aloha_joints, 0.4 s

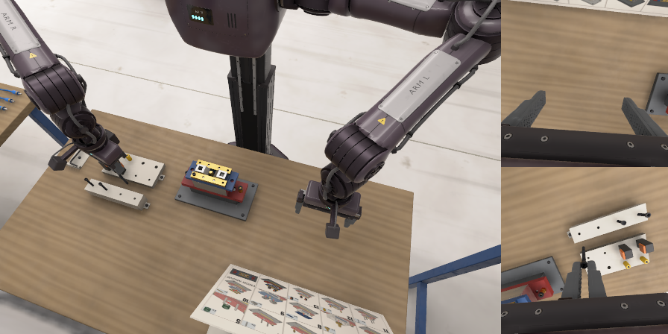R joints 106 40 -121 106 -68 7 -14, 464 -190 189, 0 0 -100, -22 -97 0, 9. L joints 111 69 -129 108 -70 2 -53, 423 361 172, 0 0 -100, 1 -100 0, 110. Torso joints 871. Base. Camera 709 287 857, -46 -18 -87, -31 95 -3
[1.944, 1.205, -2.246, 1.880, -1.221, 0.027, -0.929, 1.00, 1.858, 0.702, -2.108, 1.842, -1.180, 0.114, -0.241, 0.08, 0.871, 0.000, 0.000, 0.000]

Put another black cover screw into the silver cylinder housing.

[1.944, 1.206, -2.246, 1.880, -1.221, 0.027, -0.930, 1.00, 1.876, 0.522, -1.979, 1.939, -1.247, 0.152, -0.024, 0.00, 0.871, 0.000, 0.000, 0.000]
